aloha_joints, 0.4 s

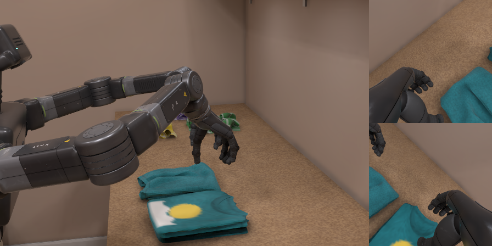R joints 115 34 -88 87 86 -73 45, 597 -105 168, -12 11 -99, 97 22 -9, 59, tips 15 10 124, 21 84 125, 4 84 125, -13 85 122, -28 86 110. L joints 106 35 -86 69 89 -72 25, 652 183 111, -21 -11 -97, -96 23 18, 59, tips 15 -10 125, 21 -84 126, 4 -84 126, -13 -84 122, -28 -87 110. Torso joints 181. Base. Camera 319 -1195 576, 19 95 -27, 98 -20 -4
[1.853, 0.609, -1.492, 1.201, 1.560, -1.253, 0.432, 0.61, 0.015, -0.010, 0.125, 0.021, -0.084, 0.126, 0.004, -0.084, 0.126, -0.013, -0.084, 0.122, -0.028, -0.087, 0.110, 2.004, 0.600, -1.539, 1.516, 1.500, -1.271, 0.783, 0.61, 0.015, 0.010, 0.124, 0.021, 0.084, 0.125, 0.004, 0.084, 0.125, -0.013, 0.085, 0.122, -0.028, 0.086, 0.110, 0.181, 0.000, 0.000, 0.000]

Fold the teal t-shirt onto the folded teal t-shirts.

[1.827, 0.587, -1.504, 1.163, 1.603, -1.232, 0.436, 0.62, 0.015, -0.010, 0.125, 0.021, -0.084, 0.126, 0.004, -0.084, 0.126, -0.013, -0.085, 0.122, -0.028, -0.086, 0.110, 1.943, 0.315, -1.545, 1.208, 1.519, -1.246, 0.769, 0.62, 0.015, 0.010, 0.124, 0.021, 0.083, 0.125, 0.004, 0.083, 0.125, -0.013, 0.085, 0.122, -0.028, 0.086, 0.110, 0.183, 0.000, 0.000, 0.000]
